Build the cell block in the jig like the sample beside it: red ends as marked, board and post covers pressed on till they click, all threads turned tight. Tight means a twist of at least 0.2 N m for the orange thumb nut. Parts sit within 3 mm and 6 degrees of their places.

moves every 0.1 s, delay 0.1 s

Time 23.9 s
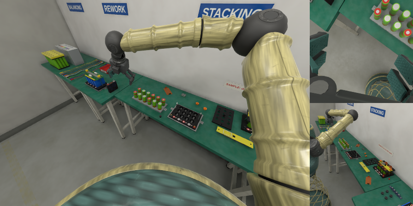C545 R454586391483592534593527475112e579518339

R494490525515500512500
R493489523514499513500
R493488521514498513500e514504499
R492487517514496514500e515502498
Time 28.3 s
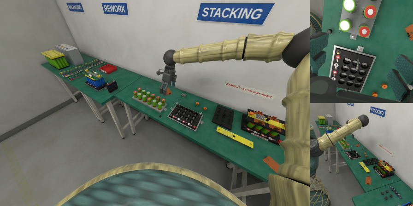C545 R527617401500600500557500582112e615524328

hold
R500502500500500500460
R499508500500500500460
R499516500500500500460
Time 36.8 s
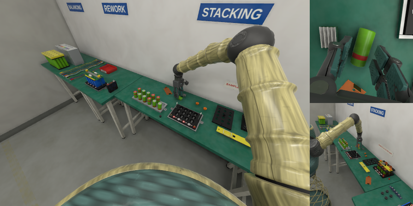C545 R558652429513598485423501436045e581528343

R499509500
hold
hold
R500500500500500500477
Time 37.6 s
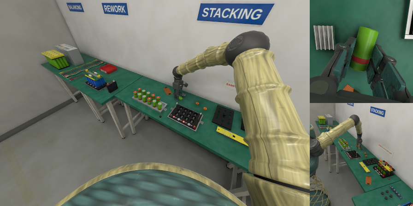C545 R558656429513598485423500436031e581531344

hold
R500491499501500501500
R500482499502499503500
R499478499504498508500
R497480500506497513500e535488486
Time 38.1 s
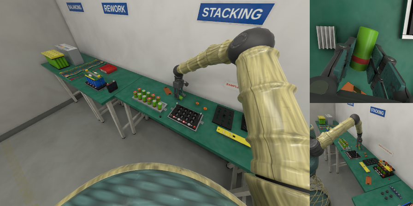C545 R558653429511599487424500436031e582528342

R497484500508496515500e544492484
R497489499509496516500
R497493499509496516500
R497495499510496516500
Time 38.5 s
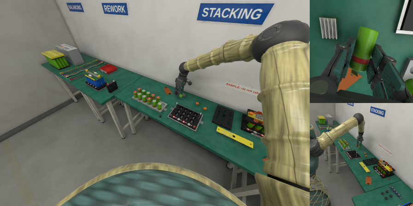C545 R557646429491600499428492431031e599524336

R497497499510496517500
R497497499510496517500
R497497499511496516500e548524483
R496498499511496516500
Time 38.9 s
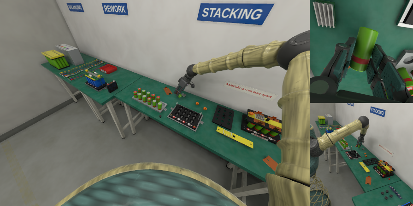C545 R555645429470595510434487426031e618528329

R497498499511496516500
R497497499511497516500
R497497499512497516500
R497497499512497515500
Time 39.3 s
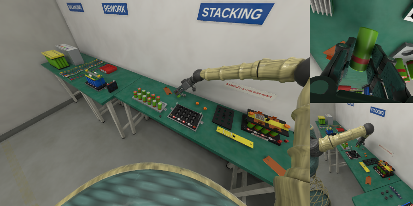C545 R554643428446581524442486420031e636541321

R497497499512497515500e537553480
R497497499512497515500
R498498498513498516500
R498498498513498516500
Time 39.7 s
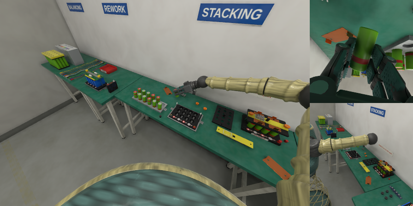C545 R552642428430562534449489415031e651561313

R498499498513498515500e517560482
R498501499513499515500e512555483
R497506499513499515500e507558484
R498511499512499514500e502557487
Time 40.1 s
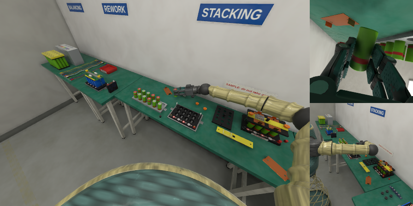C545 R551642427418538542453495412031e659585305

R500513499508500510500
R500513499504500505500
R499508499502500502500
hold
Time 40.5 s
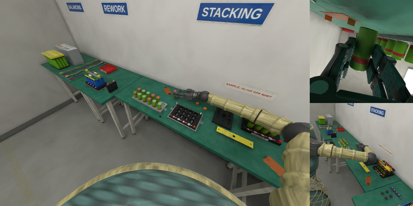C545 R551647427413521545454500411031e659603301

hold
hold
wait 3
R498499500
hold
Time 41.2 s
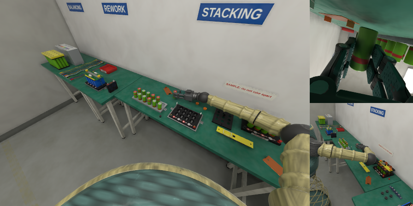C545 R551647427413520545454500411031e659604301

hold
hold
R499500500
R499501500
R499503500
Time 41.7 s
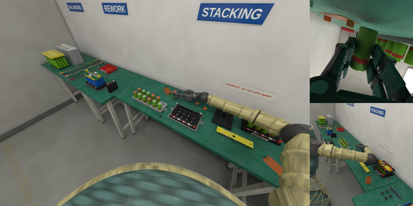C545 R550647427413520545454500411031e659604301

R500504499
R500504499
R500504500
R499504500
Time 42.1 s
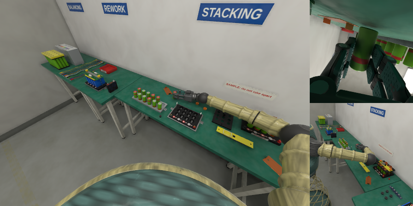C545 R551649427413520545454500411031e658605301

R499504500
R500504500
R500504500
R500499500
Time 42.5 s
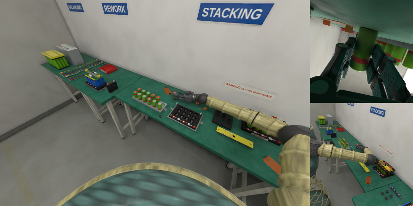C545 R550650427413519545454500411031e658607301

hold
hold
hold
hold
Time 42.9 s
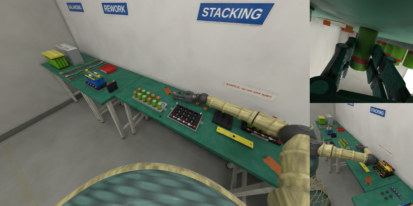C545 R551650427413520545454500411031e658606301

hold
R499500500500500500519
hold
hold
hold
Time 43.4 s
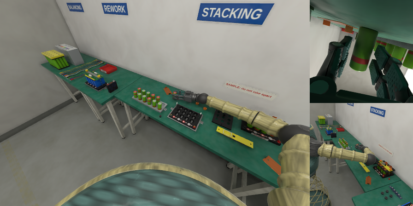C545 R550650427413520545454500411051e658606301

R502498498
R507495496
R511491494
R512486493
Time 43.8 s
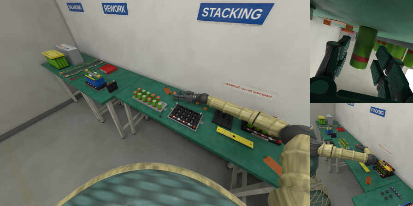C545 R552650426413520545454500411050e659605300

R512480493
R511474494
R509474495
R506482496
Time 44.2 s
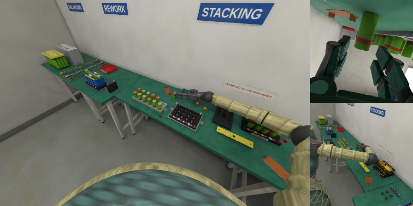C545 R557641423413520546454500411050e664599296

R501490499501499495500
R495495501503497486500e498470509
R491497501505495477500e493454517
R490498501506493471500e490445520
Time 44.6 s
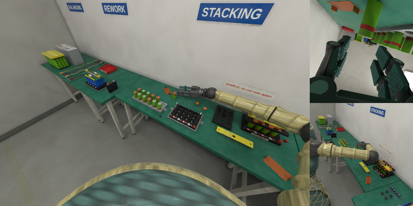C545 R558636423414527544456506411050e664590296

R491497501506491469490e484443522
R491498502504489470500e478442524
R491497502503488470500e471438526
R490496502503486470500e464438528
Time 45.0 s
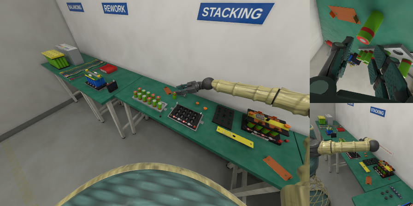C545 R554635423428558537476529407040e658567306

R489497501501484469500e458445529
R490497501500482469500
R491497502498481470500
R490496501496480472500
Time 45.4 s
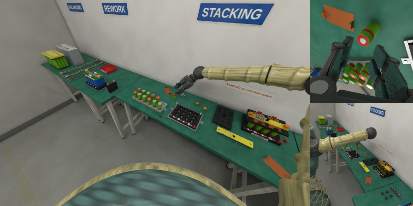C545 R551634424453585525514535407040e642544318

R488496501494479472500e445473528
R488499500492478473500e443482528
R489503500491480477500e447489525
R492507500494487485500e464497518
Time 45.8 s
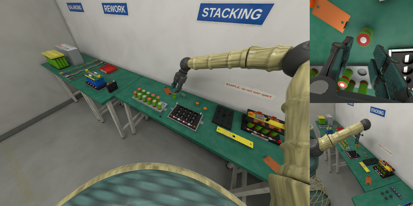C545 R547633425486599507553514416040e619531329

R496509500497493493500
R499507499
hold
hold
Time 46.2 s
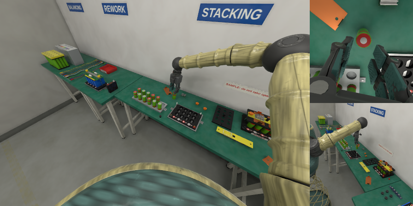C545 R545636425500600501564500423040e609531335

hold
R499504499499500500500
R499510500
R499516500
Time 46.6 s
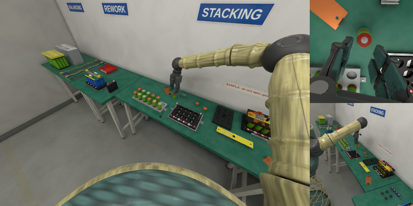C545 R545636425500600500564500423040e609532335

R499518500
R499514500
R499509500
R500504499
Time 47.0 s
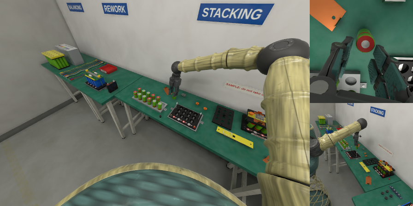C545 R545643425500600500564500423040e608535337

R500501499
Re502503500
R499500500500500500483
hold
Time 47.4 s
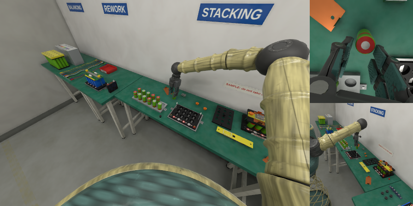C545 R545644425500600500564500423040e608535337

hold
hold
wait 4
R501499500
hold
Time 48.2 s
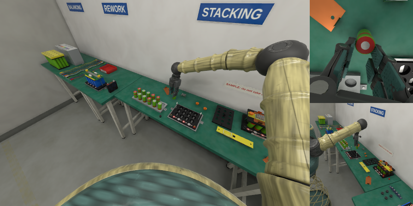C545 R545644425500600500564500423031e608536337

hold
hold
R500493498500499499500
R501486495500497499500
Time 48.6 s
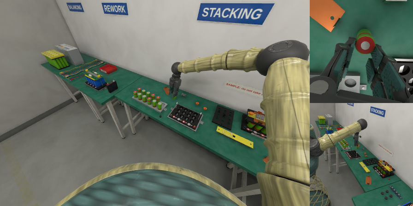C545 R545644425500600500564500423031e608536337

R505483488500491500500
R508484482500486500500e520491487
R510487479500484500500
R510491478499483500500
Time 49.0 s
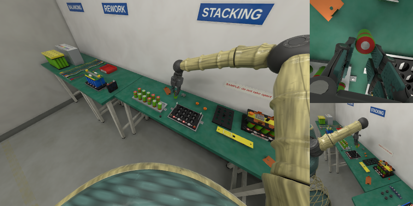C545 R547638419500600500576500435031e613532333

R509492478499483500500
R509492479500483500500
R509492478500483500500e520497486
R510492478499484500500e520498486
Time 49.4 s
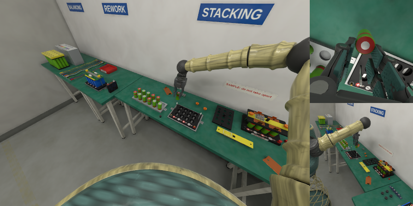C545 R551635409500600500590500456031e621528327

R510492478500484500500e519497485
R509492478500483500500e518497485
R509493478500483499500e518499486
R509492479500483500500e517498486
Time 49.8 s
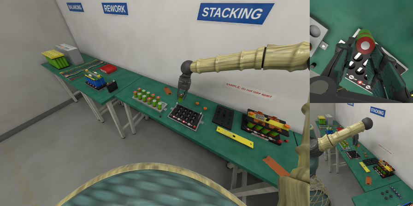C545 R556631399500600500598500481031e630527320

R509495479499484500500e516498486
R509498480499485500500e515500487
R506504487500490500500e510503493
R502507495500496500500e504504499
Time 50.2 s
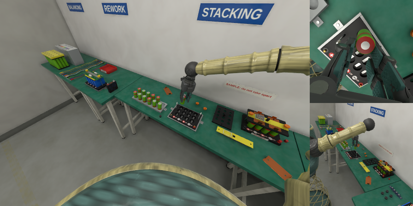C545 R559630391500600500600500502031e638526313

R500506498
hold
hold
hold
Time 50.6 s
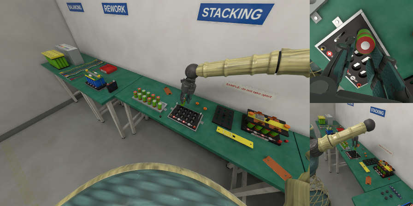C545 R560632390500600500600500506031e639528313

R499505500
R499511499500499500500
R499514498
R498514499
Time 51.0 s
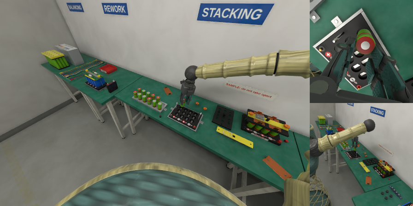C545 R560635389500600500600500507031e639528314

R498514499e500509504
R499513499
R500511499
R500508500
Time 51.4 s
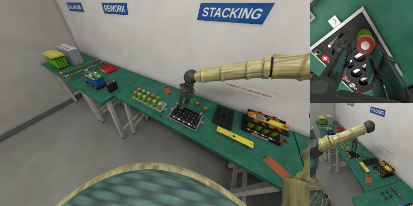C545 R559641389500600500600500507031e638531315

R499505500
hold
hold
R500500500500500501510
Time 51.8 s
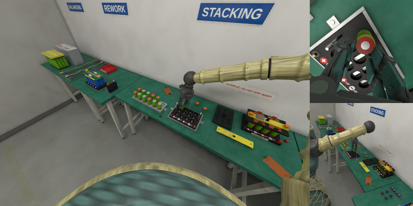C545 R559643389500600500600500507031e638532316

R500500500500500500508
hold
hold
R499498500
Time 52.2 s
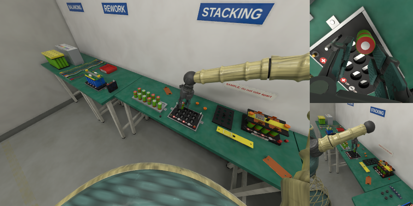C545 R559643389500600500600500507039e638532316

R500491500
R499482500
R496470499e502489493
R490463499e499486494
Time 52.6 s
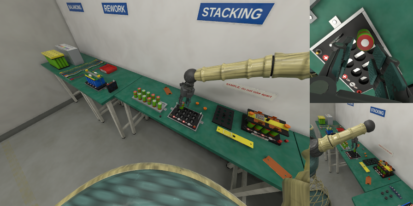C545 R559638389500600500600500507039e638530315

R475471499e488486503
R460486499e476489514
R450498499e467493522
R446504499e463496525
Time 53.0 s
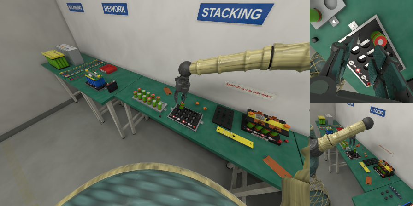C545 R549628389500600500600500507039e633525317

R446506498e461498525
R447505498e462499523
R452506498e465501520
R461508498e470502516
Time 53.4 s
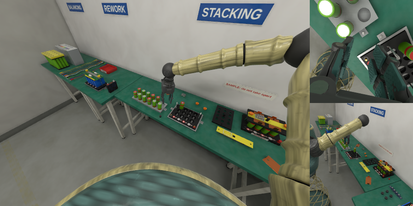C545 R523630388500600500600500507039e616523327

R477510499e482505511
R491510500e493506506
R498507500e498504503
Re500502501
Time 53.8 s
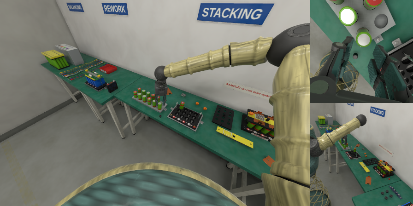C545 R514634388500600500600500507039e607525333

hold
hold
R500504500500501500500
R500510500
